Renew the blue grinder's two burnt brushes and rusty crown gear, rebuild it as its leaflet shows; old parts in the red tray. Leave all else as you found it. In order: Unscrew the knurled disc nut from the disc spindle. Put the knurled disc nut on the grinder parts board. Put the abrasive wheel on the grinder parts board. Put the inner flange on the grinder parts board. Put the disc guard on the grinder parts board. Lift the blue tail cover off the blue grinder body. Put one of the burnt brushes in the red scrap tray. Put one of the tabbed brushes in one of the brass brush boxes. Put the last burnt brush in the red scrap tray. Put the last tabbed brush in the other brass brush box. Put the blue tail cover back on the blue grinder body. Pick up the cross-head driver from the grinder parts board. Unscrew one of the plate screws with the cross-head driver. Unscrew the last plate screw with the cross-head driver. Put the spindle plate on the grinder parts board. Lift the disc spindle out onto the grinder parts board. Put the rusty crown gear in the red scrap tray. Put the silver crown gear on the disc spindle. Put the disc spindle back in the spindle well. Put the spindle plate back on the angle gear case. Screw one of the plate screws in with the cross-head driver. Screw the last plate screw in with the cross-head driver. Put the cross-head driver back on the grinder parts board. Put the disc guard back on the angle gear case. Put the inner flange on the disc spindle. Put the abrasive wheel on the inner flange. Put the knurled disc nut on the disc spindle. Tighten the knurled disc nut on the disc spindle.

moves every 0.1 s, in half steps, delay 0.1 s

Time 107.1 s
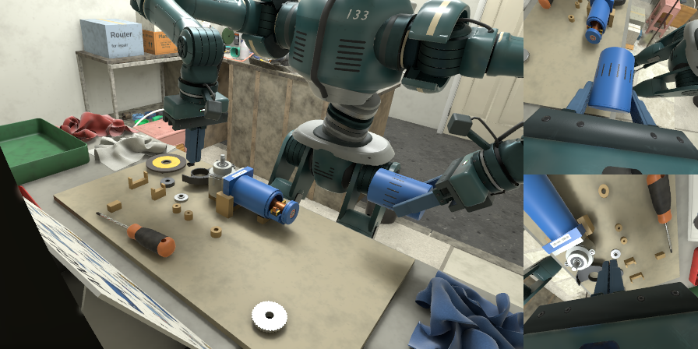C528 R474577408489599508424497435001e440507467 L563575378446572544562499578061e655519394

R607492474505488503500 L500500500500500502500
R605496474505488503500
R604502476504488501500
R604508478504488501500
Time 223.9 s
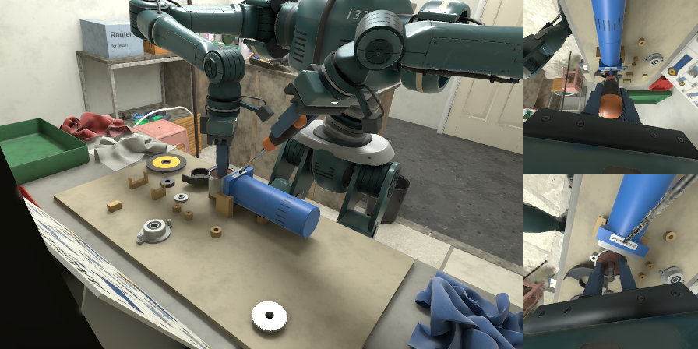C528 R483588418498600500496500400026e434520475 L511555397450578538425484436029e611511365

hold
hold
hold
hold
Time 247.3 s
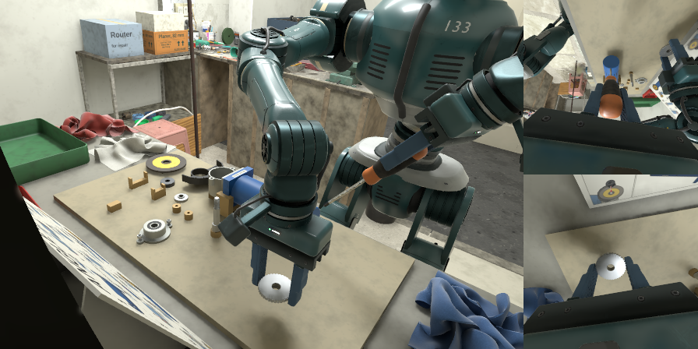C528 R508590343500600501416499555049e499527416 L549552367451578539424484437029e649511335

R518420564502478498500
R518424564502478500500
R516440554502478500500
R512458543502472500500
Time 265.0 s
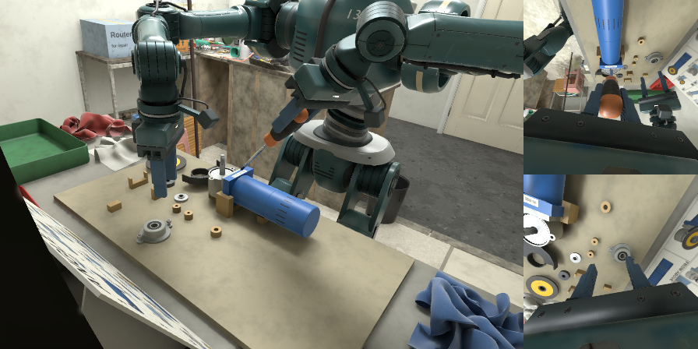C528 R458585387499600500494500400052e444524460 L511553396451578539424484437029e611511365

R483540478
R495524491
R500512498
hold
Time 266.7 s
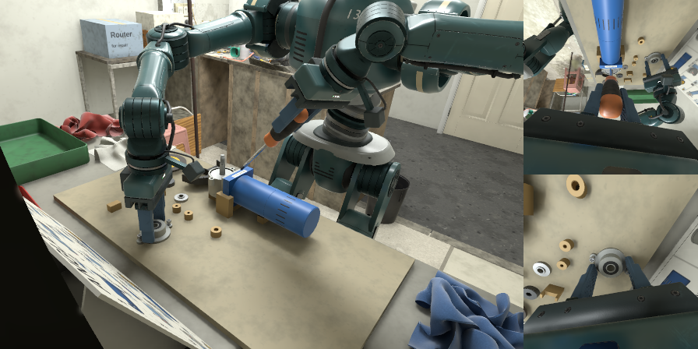C528 R455602383498600500495499400052e448533457 L511553396451578539424484437029e611511365

R500500500500500500460
R500500500500500500460
R500500500500500500460
hold
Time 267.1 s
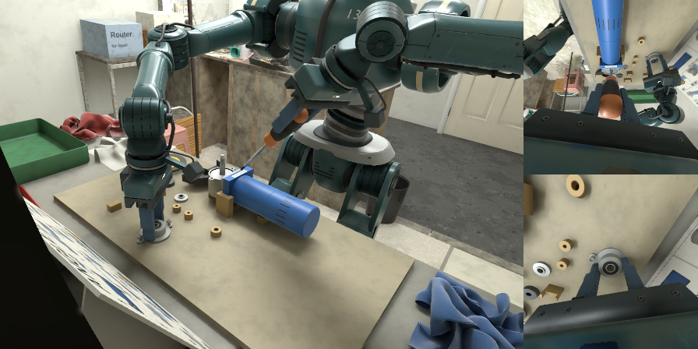C528 R455602383498600500495500400039e448533457 L511553396451578539424484437029e611511365

hold
R500478500
R502454502
R510436511
R519430521
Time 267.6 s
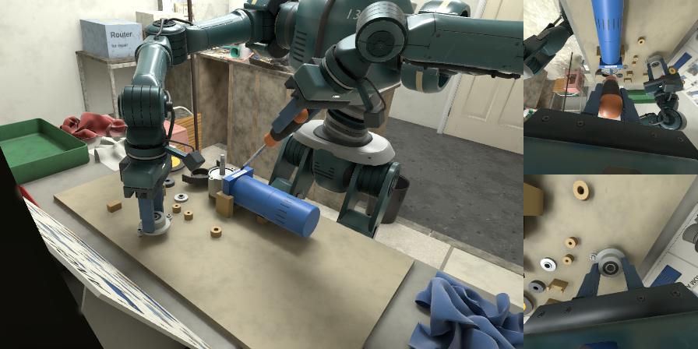C528 R456594384498600499495499400039e446529459 L511553396451578539424484437029e611511365

R530430538
R540434551
R545438560
R548442564
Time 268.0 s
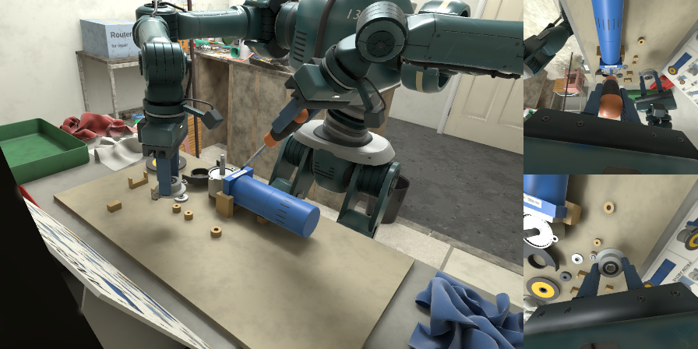C528 R463579394498600499495499400039e439521466 L511553396451578539424484437029e611511365

R552448565
R554452565
R555460569e484474531
R555472569e488476526
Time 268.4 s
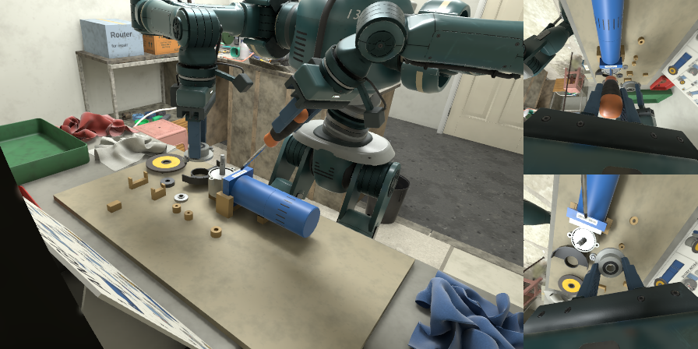C528 R475569409498600499495499400039e435516474 L511553396451578539424484437029e611511365

R547496558
R534520541
R520536523
R507536507
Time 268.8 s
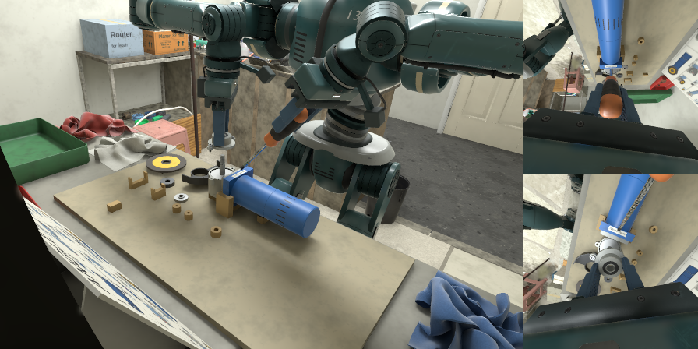C528 R482572419498600499495499400039e434516476 L511552396451578539424484437029e611511365

R500522500
R500508498
hold
hold
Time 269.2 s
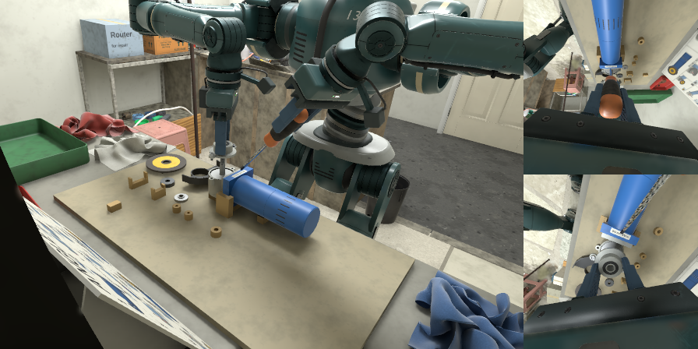C528 R482575419498600500495499400039e434518476 L511553396451578539424484437029e611511365

R500500498500498500500
R500502498
R500506498
R500508498
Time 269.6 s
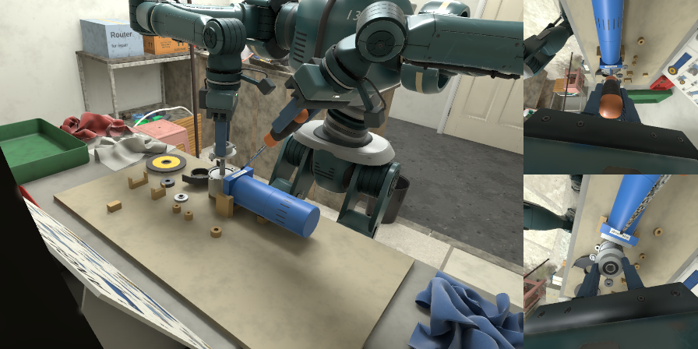C528 R482575418498600500495499400039e434518476 L511553396451578539424484437029e611511365

R500510498
R500510500
hold
hold
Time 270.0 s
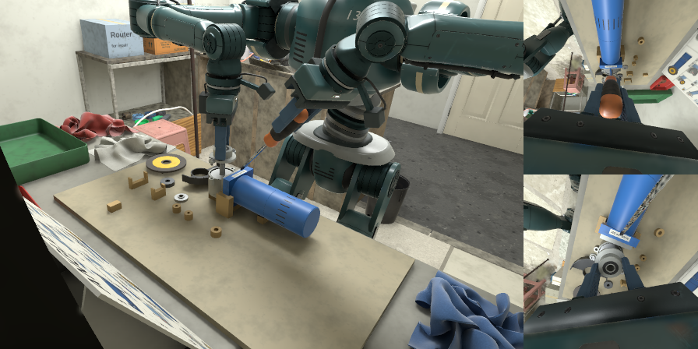C528 R482577418498600500496500400039e434519476 L511553396451578539424484437029e611511365

hold
R500510500
R500520500
R500522502
R502516502
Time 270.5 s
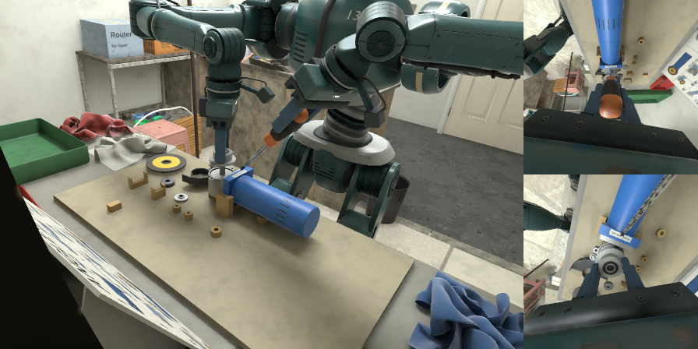C528 R482580418498600500495500400039e434521476 L511553396451578539424484437029e611511365

R502514500
R502514500
hold
R502502500
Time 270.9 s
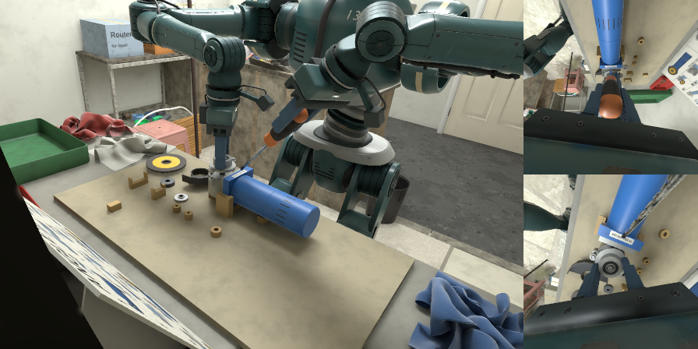C528 R482583418498600500495500400039e434522476 L511553396451578539424484437029e611511365

hold
hold
R502504500
R502508500
R502510500
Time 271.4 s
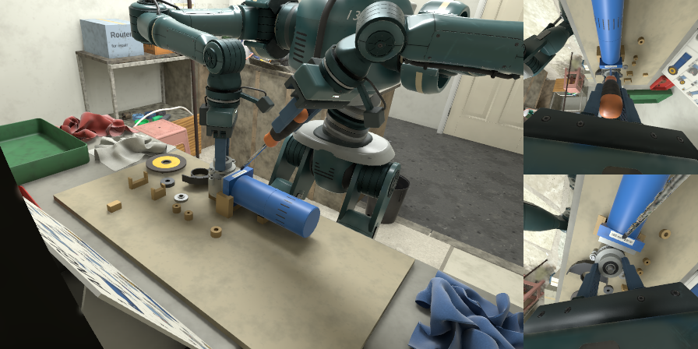C528 R482584418498600500495500400039e434523475 L511553396451578539424484437029e611511365

R500512500
R500512500
R500508500
R500504500
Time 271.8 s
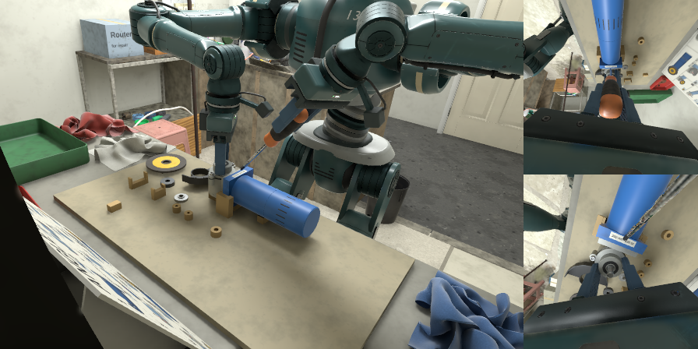C528 R482586418498600500496500400039e434524476 L511553396451578539424484437029e611511365

hold
hold
R500502500500500500514
R500502500500500500513
hold
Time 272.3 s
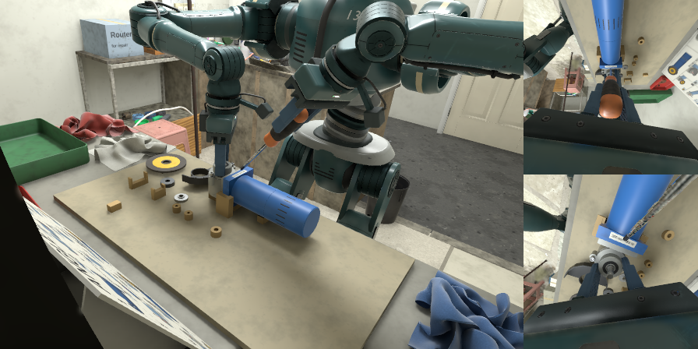C528 R482587418498600500496500400047e434524476 L511553396451578539424484437029e611511365

hold
hold
hold
R500480500
R500462500
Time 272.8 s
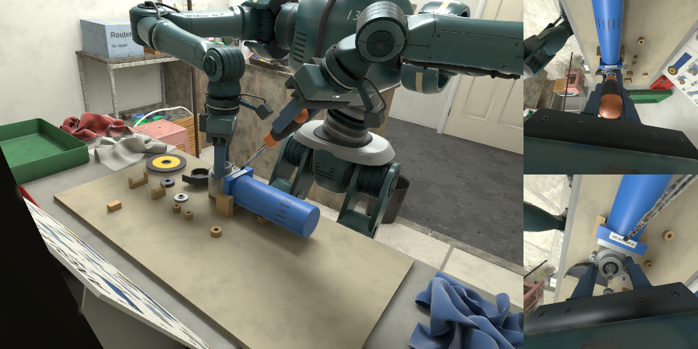C528 R482585418498600500496500400052e434524476 L511553396451578539424484437029e611511365

R500454500
R500456500498502498540
R498470500492508489540
R494486503487516482540
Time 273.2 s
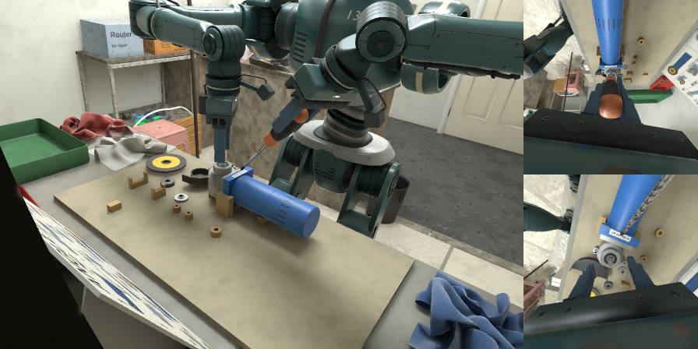C528 R482576418501600497493497400066e432520478 L511553396451578539424484437029e611511365

R491496505485520478540
R487498506484520476535 L498498502498500498500
R485500506486520474500 L490488514490500489500
R485502510486520474500 L476476530481502479500
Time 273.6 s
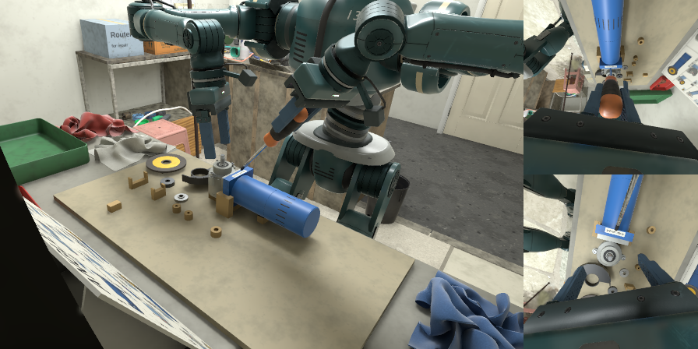C528 R480576419518597484476489403102e428525492 L510552397454581537424485437029e608509364

R485502510486518474500 L460462546476502475500
R485500508488518473500 L450454560478502475500
R487500506490518473500 L447450565478502475500
R489500506490518471500 L445454567478502475500e372416551
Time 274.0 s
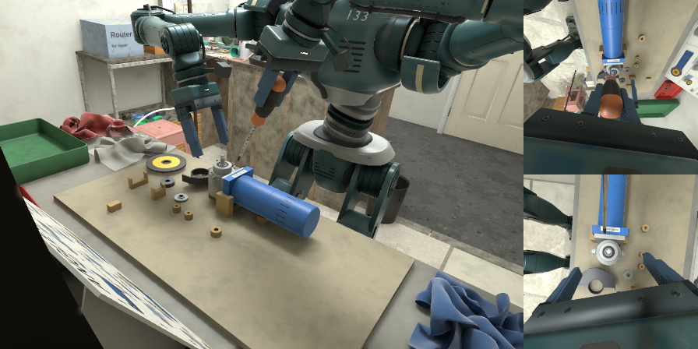C528 R476576421534590472460487409110e426529505 L500542409472593522420490441029e583493367

R491500505490516471500 L446458569478502475500
R493500505490516471500 L451468568478502475500
R495500505491516469500 L461494552478502475500
R494498503493514469500 L473518534480502477500
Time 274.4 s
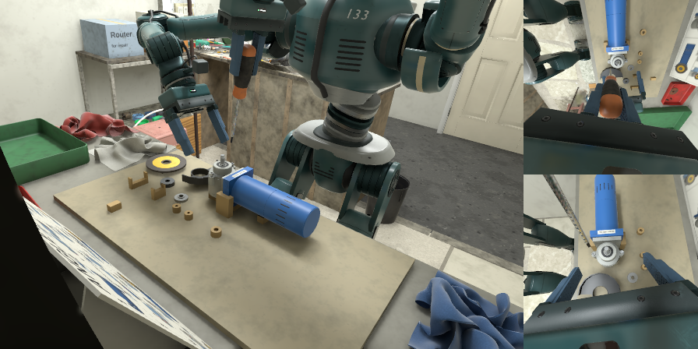C528 R474576423549578461447491416110e426533517 L489536423492599506418496443029e558480382

R494498501493514469500 L486528516488502486500
R496498501494514473500 L497530505
R498498500495508482500 L502532498500500500500
L500530498
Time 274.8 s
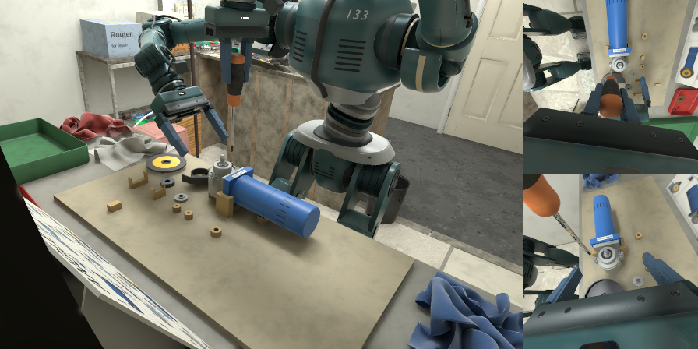C528 R473575423559566453438499421110e428536523 L488543425498600500417499444029e551481386

R500500500 L498518500
hold
L502500500
hold
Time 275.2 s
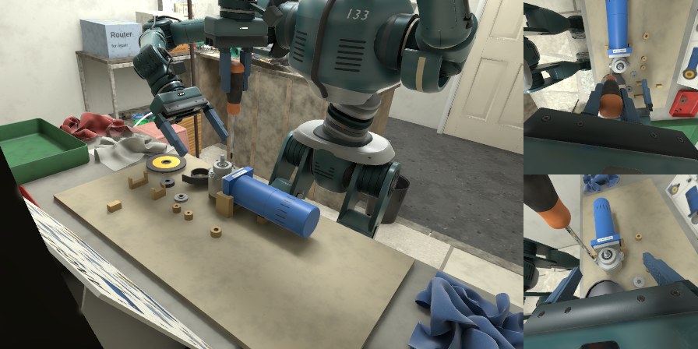C528 R473575423559565453438499421110e428536523 L487545425498600500417499444029e551482386

hold
L502506500
L504510499
hold
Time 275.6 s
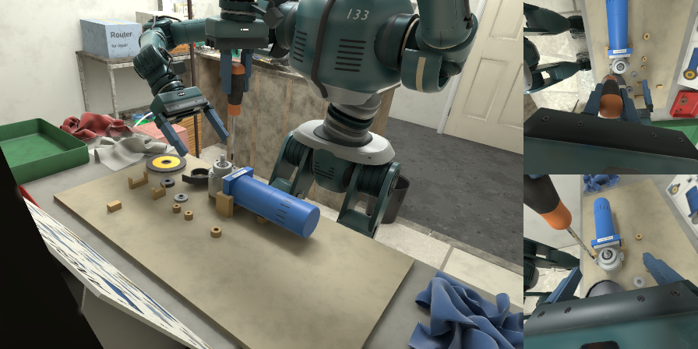C528 R473575423559565453438499421110e428536523 L488546425498600500417499444029e551482386

hold
L498500500
hold
L500500500
hold
L502500500
L502502498
L502508498
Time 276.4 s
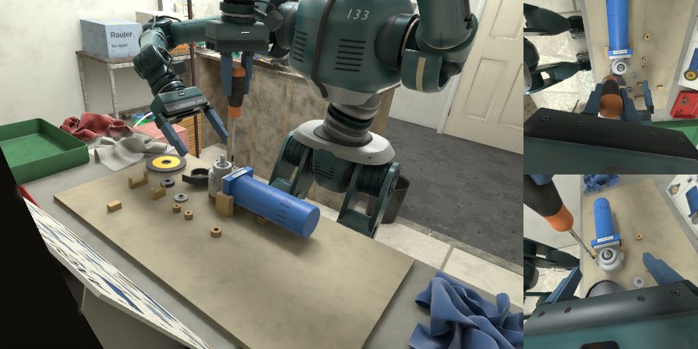C528 R473575423559565453438499421110e428536523 L488547425498600500417499444029e551482385

L502512500
L500510500500524498500
L502506500500566498500
L502504500500596498500
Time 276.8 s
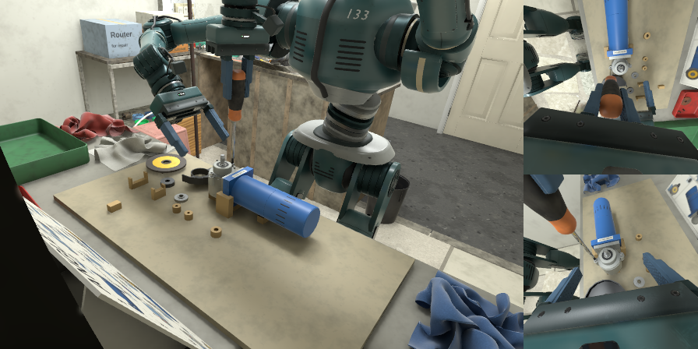C528 R473575423559565453438499421110e428536523 L488548425498600501410499456029e551485384

L502504500500604498500
L502504500500606498500
L502504500500606498500
L502504500500606498500
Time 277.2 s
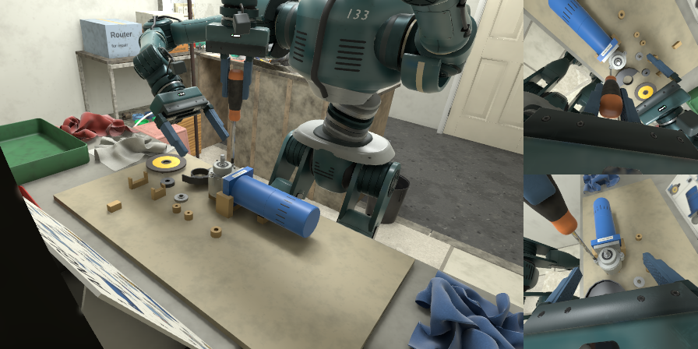C528 R473575423559565453438499421110e428536523 L488548425499600501405498531029e550491381

L502504500500606498500
L502504500500606498500
L504504499500606498500
L504504501500606498500
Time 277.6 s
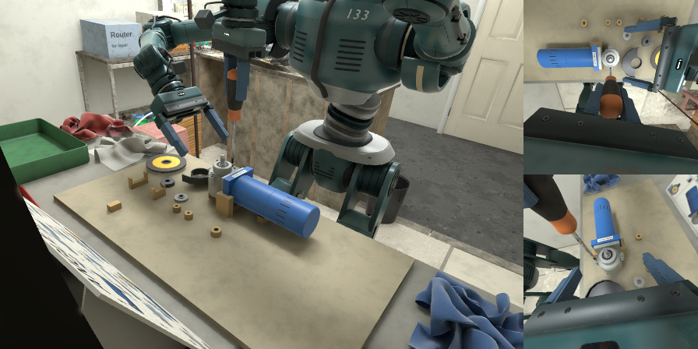C528 R473575423559565453438499421110e428536523 L487548425500600501456499590029e548496380

L502504502499606496500
L502504500499606496500
L504504499499606496500
L504504499500606498500
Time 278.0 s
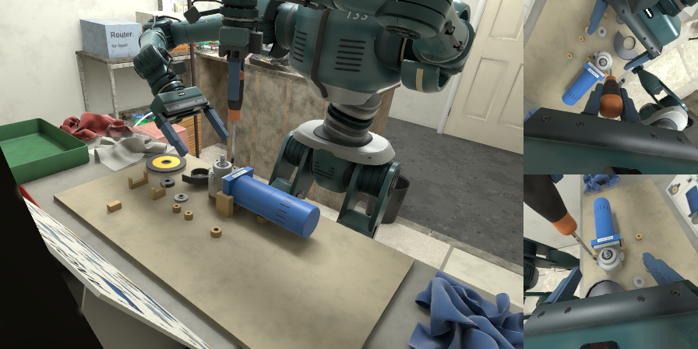C528 R473575423559565453438499421110e428536523 L487548425500600500532500595029e547500379

L504504499499606496500
L504504497499606496500
L504504497499606496500
L504504499497606496500
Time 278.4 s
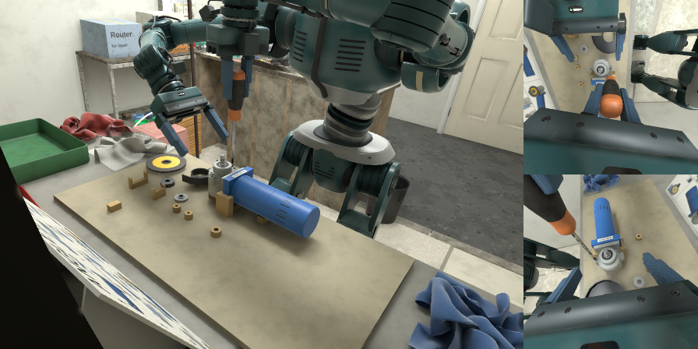C528 R473575423559565453438499421110e428536523 L488548426500600500590500543029e547505378

L504504499497606496500
L502504498497606496500
L502504498499606496500
L502504498500606498500
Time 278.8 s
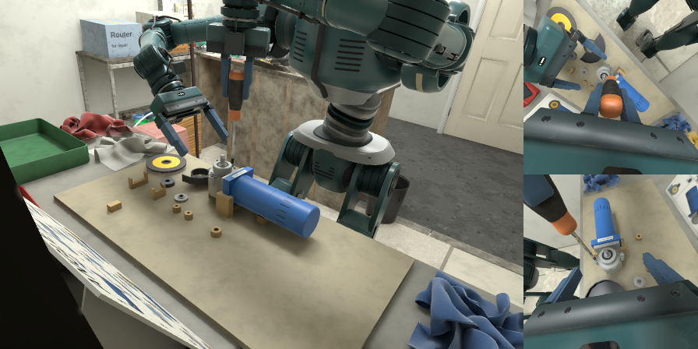C528 R473575423559565453438499421110e428536523 L488548426499600499594500466029e546508378

L504504497498606498500e502496500
L502504500498606498500e504480501
L502504500498606498500
L502504500498606498500
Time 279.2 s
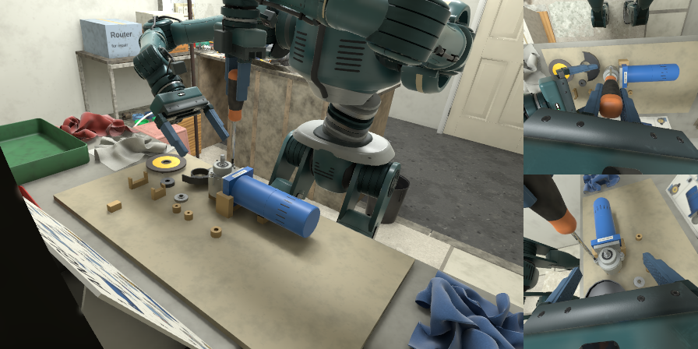C528 R473575423559565453438499421110e428536523 L488548425498600499542500409029e546507378

L502504498498606498500
L502504498499582496500
L502504498499540496500
L502504500498512498500
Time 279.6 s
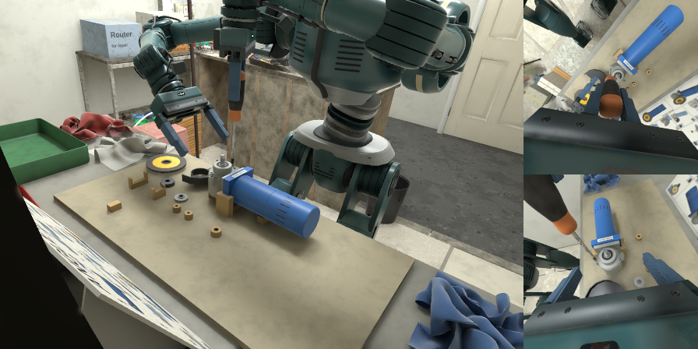C528 R473575423559565453438499421110e428536523 L488549425498600500481500402029e546509378

hold
hold
L502494500
L502486500500492498500
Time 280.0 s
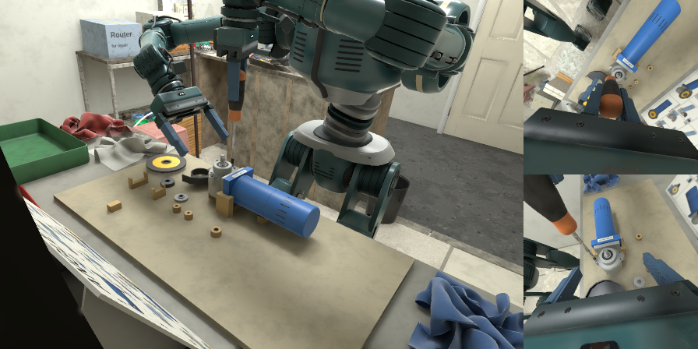C528 R473575423559565453438499421110e428536523 L488548425498600500476499403029e545509378

L502486500500456498500
L500494498500416500500
L498498498500398500500
L500500500500394500500e503478504
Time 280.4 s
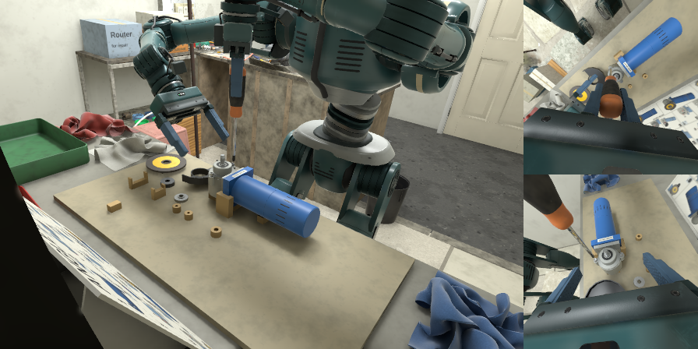C528 R473575423559565453438499421110e428536523 L489547425499600499519499402029e546506379

L500500502500396500500
L500500500500394500500
L500500500500394500500
L500500500500396502500
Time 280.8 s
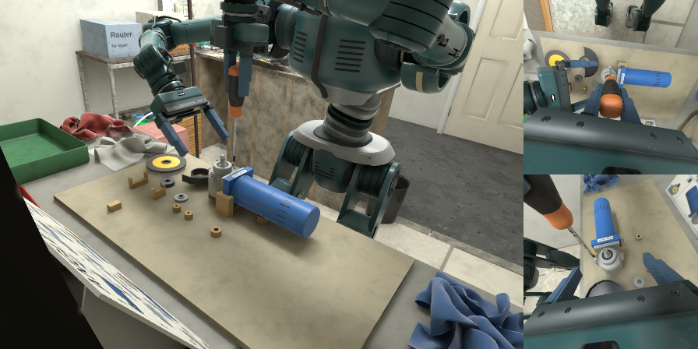C528 R473575423559565453438499421110e428536523 L488547425500600498584499445029e547502379

L500500500500396500500
L500498500500394500500
L500498500500394500500e507474505
L500500500500394500500
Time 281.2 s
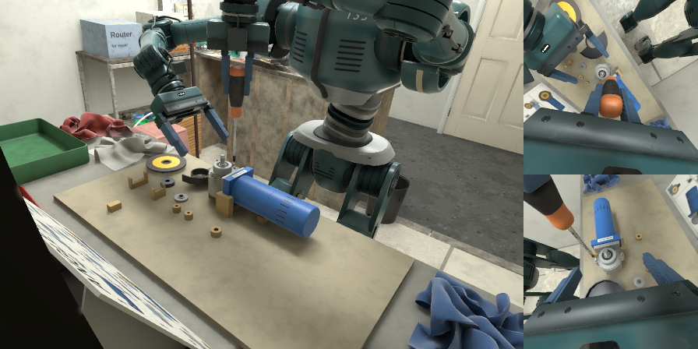C528 R473575423559565453438499421110e428536523 L488547425501600499598499521029e548498380

L500500500500394502500
L500500500500394502500
L500500500500394500500
L500498500500394500500
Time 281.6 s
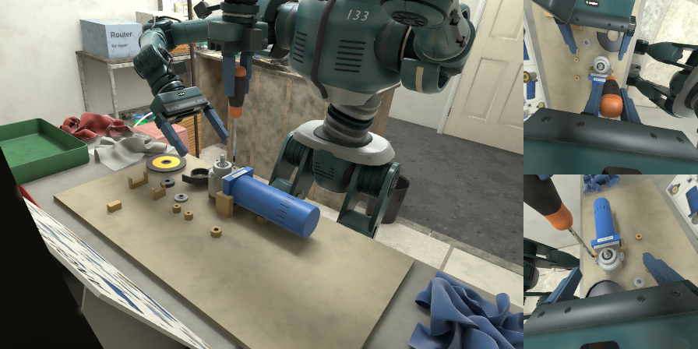C528 R473575423559565453438499421110e428536523 L488547425501600500552499585029e549493381

L500498500500394500500
L500498500500394500500e506470511
L500500500500396500500
L500500500500396500500
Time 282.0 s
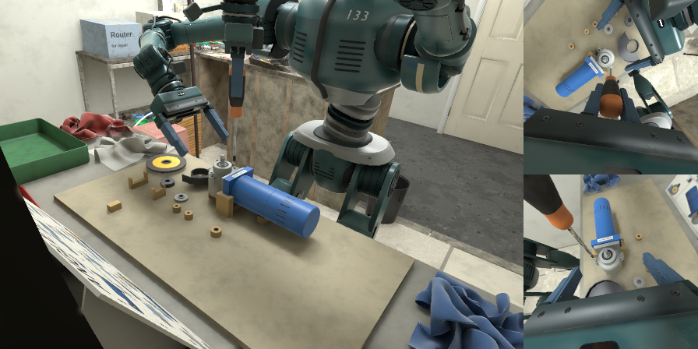C528 R473575423559565453438499421110e428536523 L488546425501600501475499597029e550487383

L500500500500394500500
L500498500500394500500
L500500500500394500500
L500500500500402500500
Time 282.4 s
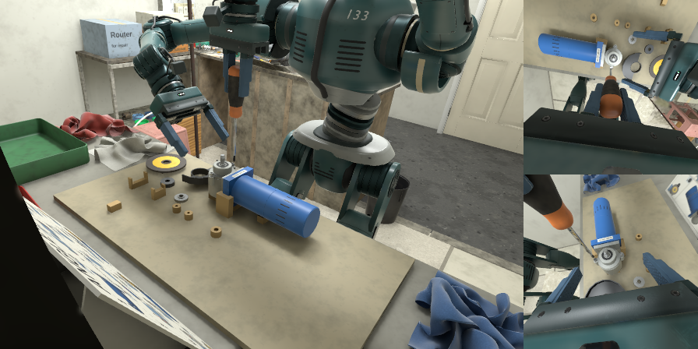C528 R473575423559565453438499421110e428536523 L488546425500600501413499550029e552482386

L500498500500438500500
hold
L500500500
L500500500500500500500
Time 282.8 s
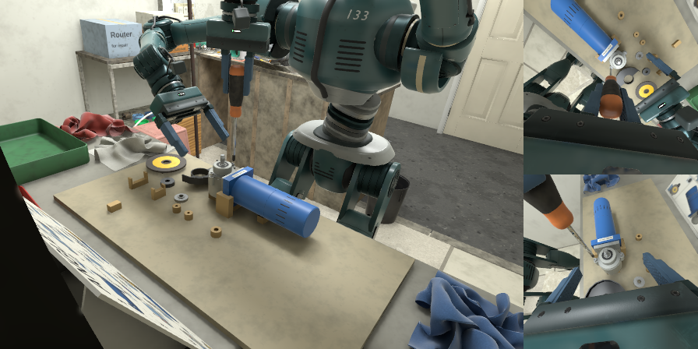C528 R473575423559565453438499421110e428536523 L488546425499600501401499514029e552479387

hold
hold
L498500500
L494500501
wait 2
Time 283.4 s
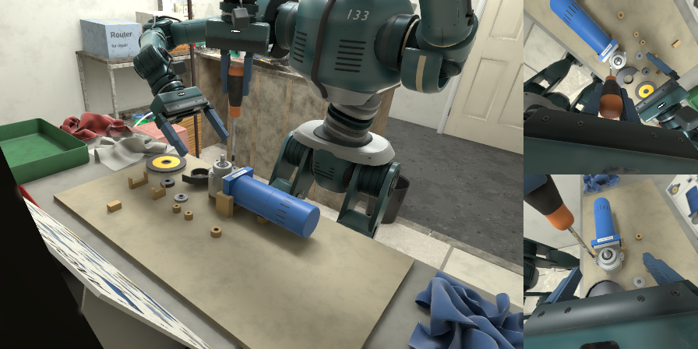C528 R473575423559565453438499421110e428536523 L487547425499600501401499514029e551480387

hold
L502502502e501494504
L502506502
L502510500
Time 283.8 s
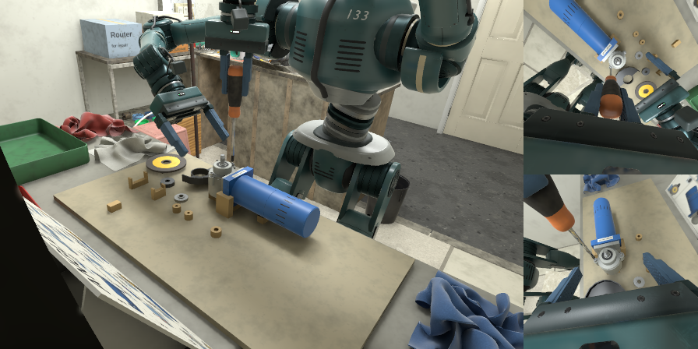C528 R473575423559565453438499421110e428536523 L488547425499600501401499514029e551479388

L500512500500508500500
L500508500500544500500
L500504500500584498500
L500504500500602498500
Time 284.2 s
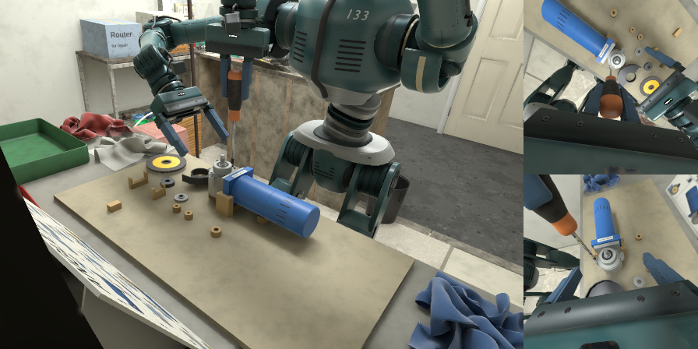C528 R473575423559565453438499421110e428536523 L487549425500600501411499545029e551482386

L502504500500606500500
L502504500500606500500
L500504500502606498500
R500500500 L500502500500606498500
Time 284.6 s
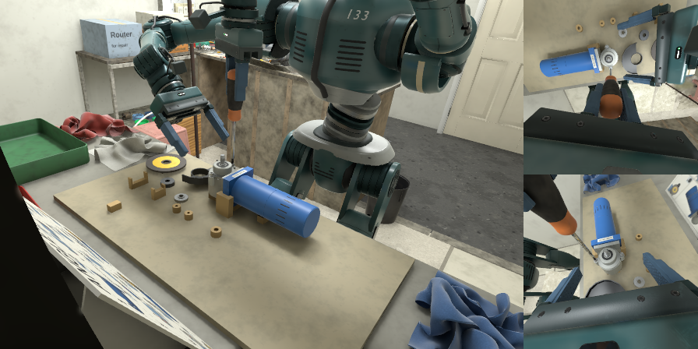C528 R473575423559565453438499421110e428536523 L487549425501600501470500595029e549489383

L502502500500606500500
L502502500502608500500e495522493
L500502500502608498500
L500502500500606498500
